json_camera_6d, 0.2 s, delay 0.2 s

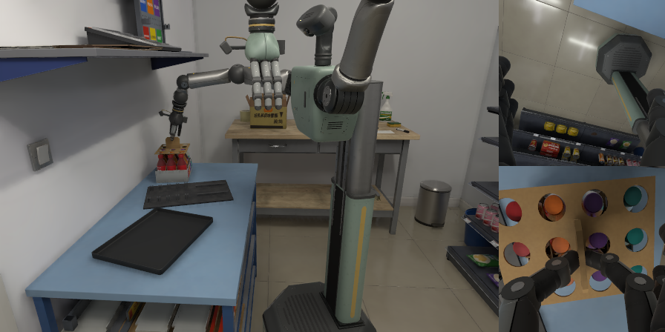R -423 -158 1761, -27 89 37, -5 -40 92, 0, tips 0 -10 144, 23 78 145, 0 8 146, -23 81 144. L 29 -162 768, 1 95 32, -16 -31 94, 126, tips 0 76 145, 23 -74 147, 0 -74 147, -23 -74 147. Base. Camera 636, -1 -95 -32
{"right": {"position": [-0.423, -0.158, 1.761], "rotation": [-0.962, -0.230, -0.147, -0.045, -0.396, 0.917], "gripper": 0.000, "thumb": [0.000, -0.010, 0.144], "index": [0.023, 0.078, 0.145], "middle": [0.000, 0.008, 0.146], "ring": [-0.023, 0.081, 0.144]}, "left": {"position": [0.029, -0.162, 0.768], "rotation": [-0.987, 0.062, -0.151, -0.162, -0.315, 0.935], "gripper": 0.126, "thumb": [0.000, 0.076, 0.145], "index": [0.023, -0.074, 0.147], "middle": [0.000, -0.074, 0.147], "ring": [-0.023, -0.074, 0.147]}, "base": [0.000, 0.000, 0.000]}

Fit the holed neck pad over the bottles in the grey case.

{"right": {"position": [-0.427, -0.145, 1.765], "rotation": [-0.965, -0.219, -0.145, -0.046, -0.405, 0.913], "gripper": 0.000, "thumb": [0.000, 0.006, 0.136], "index": [0.023, 0.078, 0.145], "middle": [0.000, -0.016, 0.132], "ring": [-0.023, 0.081, 0.144]}, "left": {"position": [0.029, -0.162, 0.768], "rotation": [-0.987, 0.062, -0.150, -0.162, -0.316, 0.935], "gripper": 0.126, "thumb": [0.000, 0.076, 0.145], "index": [0.023, -0.074, 0.147], "middle": [0.000, -0.074, 0.147], "ring": [-0.023, -0.074, 0.147]}, "base": [0.000, 0.000, 0.000]}
